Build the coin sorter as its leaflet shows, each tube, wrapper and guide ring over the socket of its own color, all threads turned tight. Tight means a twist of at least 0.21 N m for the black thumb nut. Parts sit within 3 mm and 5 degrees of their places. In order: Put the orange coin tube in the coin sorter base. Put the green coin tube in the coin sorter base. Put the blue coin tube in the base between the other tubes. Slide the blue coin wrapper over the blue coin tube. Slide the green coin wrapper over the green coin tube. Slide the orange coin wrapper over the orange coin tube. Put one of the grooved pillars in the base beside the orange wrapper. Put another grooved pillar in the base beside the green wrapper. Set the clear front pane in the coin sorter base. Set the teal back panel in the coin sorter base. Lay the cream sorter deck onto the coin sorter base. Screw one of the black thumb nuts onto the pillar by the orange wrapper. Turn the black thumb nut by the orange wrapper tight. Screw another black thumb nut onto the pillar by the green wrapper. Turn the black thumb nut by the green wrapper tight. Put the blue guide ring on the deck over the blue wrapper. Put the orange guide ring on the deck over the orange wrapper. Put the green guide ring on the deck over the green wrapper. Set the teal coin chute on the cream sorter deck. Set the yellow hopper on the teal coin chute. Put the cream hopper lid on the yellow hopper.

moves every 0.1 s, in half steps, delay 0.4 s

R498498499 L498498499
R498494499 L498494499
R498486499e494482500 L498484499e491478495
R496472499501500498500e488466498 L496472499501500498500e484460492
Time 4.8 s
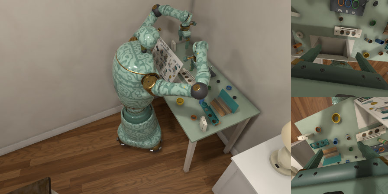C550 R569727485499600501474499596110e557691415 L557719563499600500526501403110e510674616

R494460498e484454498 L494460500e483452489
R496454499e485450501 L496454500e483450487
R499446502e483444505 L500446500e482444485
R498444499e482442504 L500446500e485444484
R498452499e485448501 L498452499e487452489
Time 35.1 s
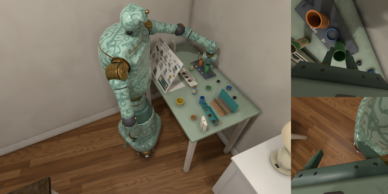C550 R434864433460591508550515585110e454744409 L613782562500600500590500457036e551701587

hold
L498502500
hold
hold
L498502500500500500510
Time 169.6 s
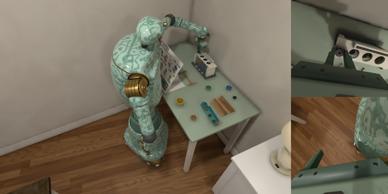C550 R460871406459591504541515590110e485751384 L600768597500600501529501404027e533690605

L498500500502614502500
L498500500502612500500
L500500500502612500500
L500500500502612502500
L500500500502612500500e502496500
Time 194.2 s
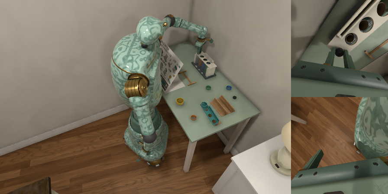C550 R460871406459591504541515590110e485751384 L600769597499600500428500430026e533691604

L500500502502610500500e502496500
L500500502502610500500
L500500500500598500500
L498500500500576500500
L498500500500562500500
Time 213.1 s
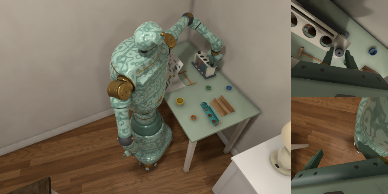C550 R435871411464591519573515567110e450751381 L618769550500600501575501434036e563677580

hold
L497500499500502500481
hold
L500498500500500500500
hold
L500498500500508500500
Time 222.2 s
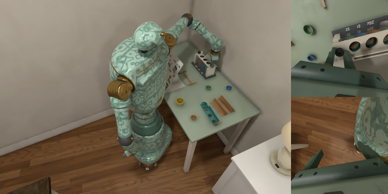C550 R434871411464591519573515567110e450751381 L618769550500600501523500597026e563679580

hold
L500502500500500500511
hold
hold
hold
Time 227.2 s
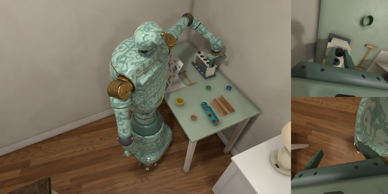C550 R435871411464591519573515567110e450751381 L618769550499600500405499468026e563678580

L500500500502612499500
L500500500502612499500
L500500500500614500500
L500500500500614500500
L500500500502612499500
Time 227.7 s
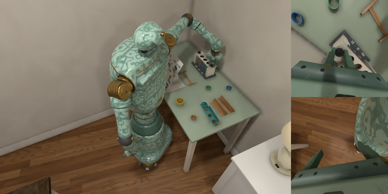C550 R435871411464591519573515567110e450751381 L618769550499600500426499568026e563679580

L500500500502604499500
L500500500500564500500
L500500500500522500500
hold
hold
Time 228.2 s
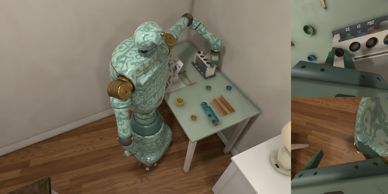C550 R435871411464591519573515567110e450751381 L618769550500600500524500597026e563679580

L500500500502500499511
hold
hold
hold
L500500500500492500500
L500500500500452500500
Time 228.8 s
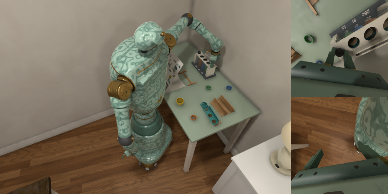C550 R435871411464591519573515567110e450751381 L618769550500600500542500591028e563678580

L500498500500410500500e501506502
L500498500500392500500
L500498500499388498500
L498500501499388498500
L498500501498388501500
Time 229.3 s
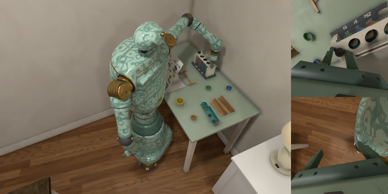C550 R435871411464591519573515567110e450751381 L618769550500600501527499596037e563678580

L500498500498388501500
L500500500500388500500
L500498500500388500500
L500498500500388500500
L500500500499388498500
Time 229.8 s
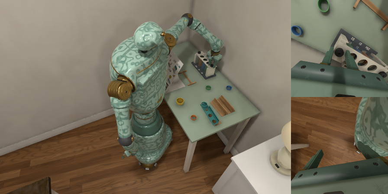C550 R435871411464591519573515567110e450751381 L618769550500600501430499571037e563679580

L499500498499386498500e498504504
L498498501500386500500
L500498500500388500500
L500500500500388500500
L500500500498388501500
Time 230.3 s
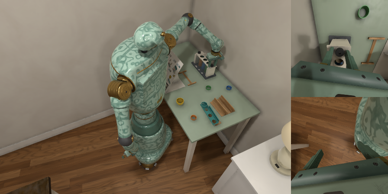C550 R435871411464591519573515567110e450751381 L618769550500600501404500473037e563678580

L500498500497388499500
L498498501499388498500
L497500499500388500500
L499500498500388500500
L500500500500388500500
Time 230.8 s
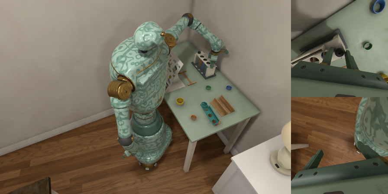C550 R435871411464591519573515567110e450751381 L618769550499600501478501402037e564678580

L500498500499396498500e498506504
L500498500499434498500
L500498500500478500481
L498500501
L500500500500500500500
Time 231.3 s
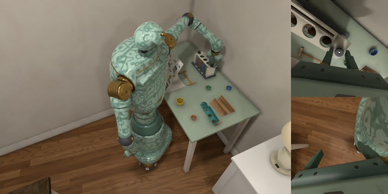C550 R435871411464591519573515567110e450751381 L618769550499600501575501434037e564677579

hold
L500500500500508500500
L500500500500548500500
L500500500500590500500
L500500500500608500500
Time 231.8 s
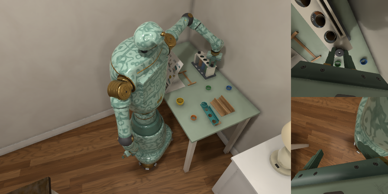C550 R435871411464591519573515567110e450751381 L618769550499600501591501459026e563678580

L500500500500612500500
L500500500501612502500
L500500500501614502500
L500500500503614501500
L500500500503612501500
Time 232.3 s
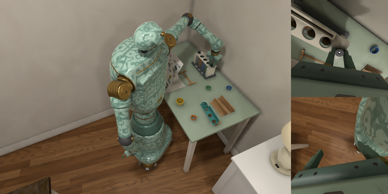C550 R435871411464591519573515567110e450751381 L618769550500600501555501416026e563678580

L500500500503612501500
L500500500502612499500
L500500500502612499500
L500500500502612499500e498508504
L500500500502612499490
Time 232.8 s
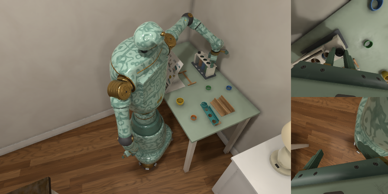C550 R435871411464591519573515567110e450751381 L618769550499600500453500412026e563678580

L500500500502614499500
L500502500502614499500
L500502500502612499500
L500502500502612499500
L500502500502612499500
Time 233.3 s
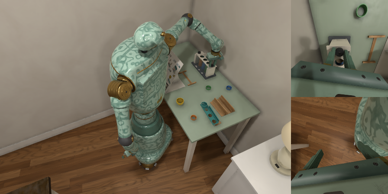C550 R435871411464591519573515567110e450751381 L618769550499600500400499499026e563679580

L500502500502612499500
L500502500500612500500
L500502500500612500500
L500502500502606499500e498506504
L500502500502566499500
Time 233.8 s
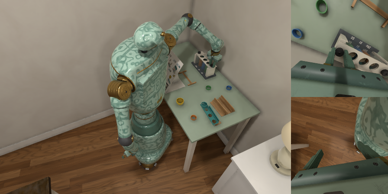C550 R435871411464591519573515567110e450751381 L618769550499600501452499588026e563679580

hold
hold
hold
L500502500500500500511
hold
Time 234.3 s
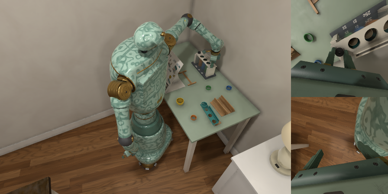C550 R435871411464591519573515567110e450751381 L618769550500600500540500591026e563679580

hold
hold
L498498501502474499500
L498498501500428500500
L500498500500398500500
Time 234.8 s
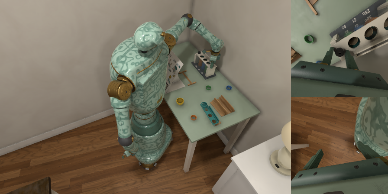C550 R435871411464591519573515567110e450751381 L618769550500600500542500591037e563679580

L500498500500388500500
L500500500500388500500
L500500500499388498500
L500500500499386498500
L498498501500386500500
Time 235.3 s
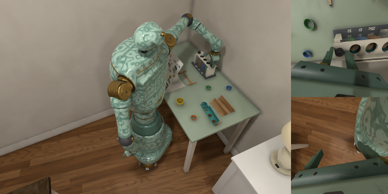C550 R435871411464591519573515567110e450751381 L618769550499600501486499599037e563679580

L500498500500388500500e499504503
L500500500500388500500
L500500500499388498500
L498500501500388500500
L500498500498388501500
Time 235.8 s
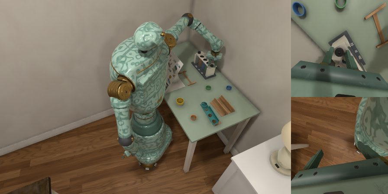C550 R435871411464591519573515567110e450751381 L618769550499600501406499535037e563678580

L500498500497388499500
L500498500499388498500
L499500498500388500500
L499500498500388500500
L500498500500386500500
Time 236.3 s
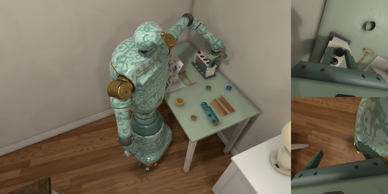C550 R435871411464591519573515567110e450751381 L618769550499600501424500435037e563678580

L498498501500388500500e496504505
L498500501499388498500
L500500500499386498500
L500500500500388500500
L500498500500414500500
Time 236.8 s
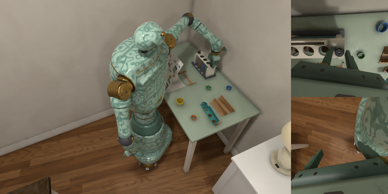C550 R435871411464591519573515567110e450751381 L618769550499600501521501402037e564677579

L500498500499458498500
L500498500499490498463
hold
hold
hold
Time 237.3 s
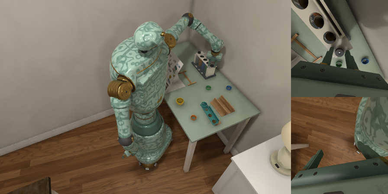C550 R435871411464591519573515567110e450751381 L618769550499600501590501457037e564678580

L500500500500524500500
L500500500500568500500
L500500500501600502500
L500500500501608502500
L500500500501608502500
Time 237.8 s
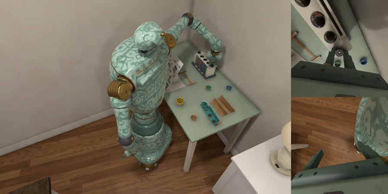C550 R435871411464591519573515567110e450751381 L618769550500600501590501456026e563678580

L498500501503608501500
L498500501503608501500
L500500500503610501500
L500500500503610501500e501510502
L500500500503608501500
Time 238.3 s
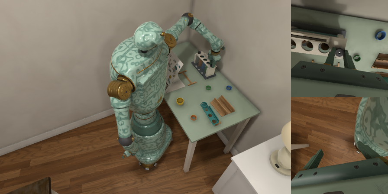C550 R435871411464591519573515567110e450751381 L618769550500600500518500402026e563677580

L500500500503608501500
L500500500502608499500
L500500500502608499500
L500500500502608499500
L500500500502610499500
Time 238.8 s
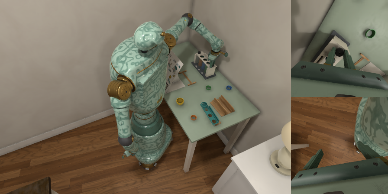C550 R435871411464591519573515567110e450751381 L618769550499600500425499434026e563678580

L500500500502610499500
L500502500502610499500
L500502500502610499500
L500502500500598500500e499506503
L500500500500578500500
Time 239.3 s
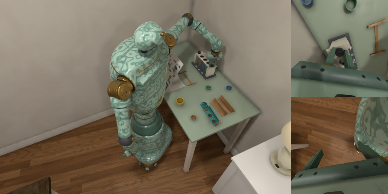C550 R435871411464591519573515567110e450751381 L618769550499600500405499530026e563678580

L500500500500564500500
L500500500500558500500
L500500500500556500500
L500500500500556500500
L500500500500558500500
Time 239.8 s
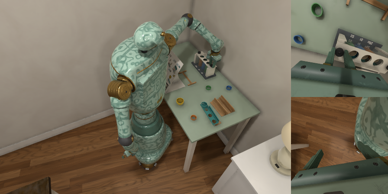C550 R435871411464591519573515567110e450751381 L618769550500600501460499592027e563679580

L500500500500560500500
L500500500500546500500
L500500500500522500500
hold
hold
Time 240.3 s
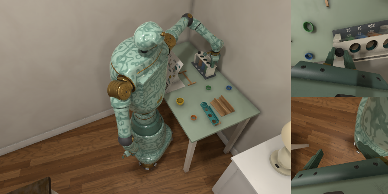C550 R435871411464591519573515567110e450751381 L618769550500600501511499599027e563679580

L500500500500522500500
L500500500500540500500
L500500500500530500500
L498500501500514500500
hold
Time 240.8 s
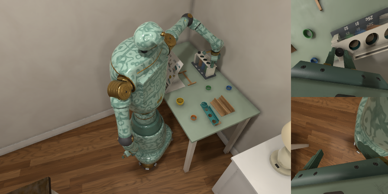C550 R435871411464591519573515567110e450751381 L618769550500600500528500596026e563679580

hold
L498500501503504501510
hold
hold
hold
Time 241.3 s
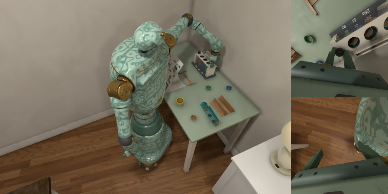C550 R435871411464591519573515567110e450751381 L618769550500600500542500591026e563679580

hold
hold
L500482500
L499464498500498500500
L498462492499482498500
L496468481497466499500e493498504
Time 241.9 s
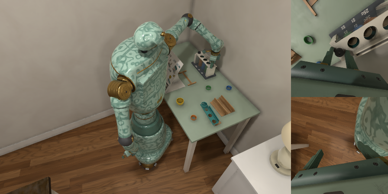C550 R435871411464591519573515567110e450751381 L618769550499600501544499590036e563679580

L494474469498448501500e500502500
L491480457500436500500e509504495
L490486448500432500500e514508492
L491494445498428501500
L495502443498428501500
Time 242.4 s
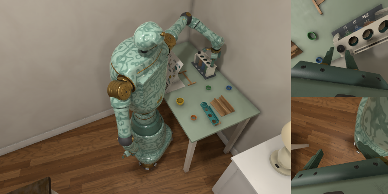C550 R435871411464591519573515567110e450751381 L617762548500600501532499595036e561677581

L498506445500428500523
L503510445500428500500
L508514447498428501500
L515520450498428501500
L518524455500428500500
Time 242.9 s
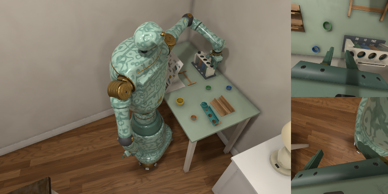C550 R435871411464591519573515567110e450751381 L615759535500600501468499595036e565679579

L523528461500428500500
L530530464500428500500
L534532471500428500500
L537532476499428498500
L537532481499428498500e527516463
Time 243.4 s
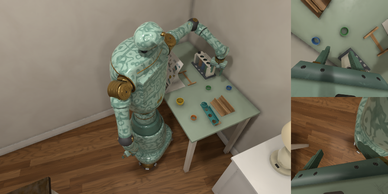C550 R435871411464591519573515567110e450751381 L618764521499600501415499553059e574685571

L539534484500428500500
L541532487502428499500
L542534492502428499500
L543534494499430498500
L542532496499430498500
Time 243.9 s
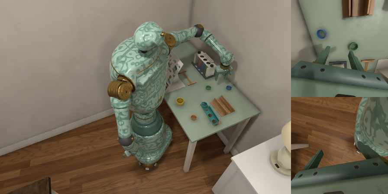C550 R435871411464591519573515567110e450751381 L628773513499600501401499487059e582692561

L544532500501428497500
L542530501501430497500
L536526502499442498500
L529520502499456498500
L514510501500474500500
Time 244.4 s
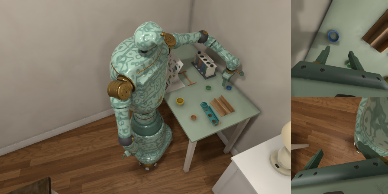C550 R435871411464591519573515567110e450751381 L640783511499600501432500427059e588699550

L504502502
hold
hold
L499514498
L499528498502500499500
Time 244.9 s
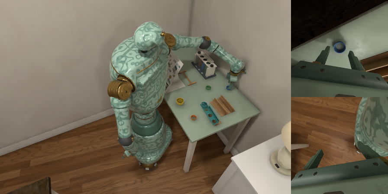C550 R435871411464591519573515567110e450751381 L648789511499600500474500403059e591704541

L501532497
L501528497
L500516500
hold
hold
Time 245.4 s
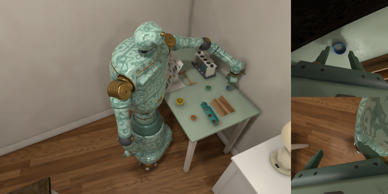C550 R435871411464591519573515567110e450751381 L648792511499600501474501403059e591705539

L498498501499500498492
hold
hold
hold
L500500500500500500480
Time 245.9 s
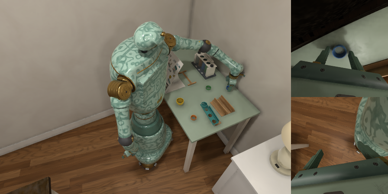C550 R435871411464591519573515567110e450751381 L648796510499600501474501403059e591708536

hold
hold
hold
hold
hold
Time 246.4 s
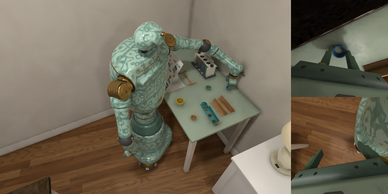C550 R435871411464591519573515567110e450751381 L648796511500600501474501403042e590708537

L499494498
L497484499
L486468496
L472452491e498462540
L453436488
L442424488
L444416491499500503500
L454410497
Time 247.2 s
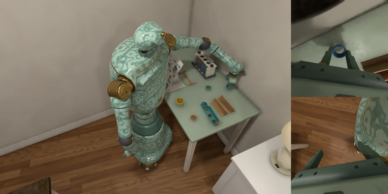C550 R435871411464591519573515567110e450751381 L646791510501600501474501403041e590705540

L467404503
L478400506
L487400510
L494404513
L498420513
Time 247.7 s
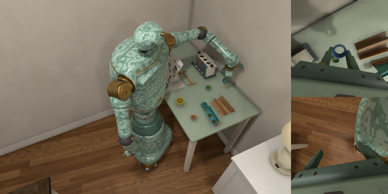C550 R434871411464591519573515567110e450751381 L633769508501600501474501403041e586693555

L499442510
L499470505
hold
hold
hold
